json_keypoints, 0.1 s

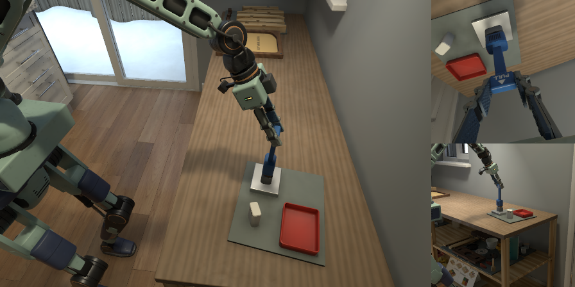R 719 154 233, 50 -3 -87, 9 100 2, 43. Camera 655 -371 707, -13 69 -71, 98 18 -1
{"arm": {"points": [659.3, 157.6, 336.9, 716.4, 123.1, 232.4, 722.0, 185.4, 233.6]}}

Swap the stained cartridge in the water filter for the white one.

{"arm": {"points": [660.2, 161.6, 344.9, 717.8, 132.4, 241.0, 722.1, 180.4, 241.1]}}
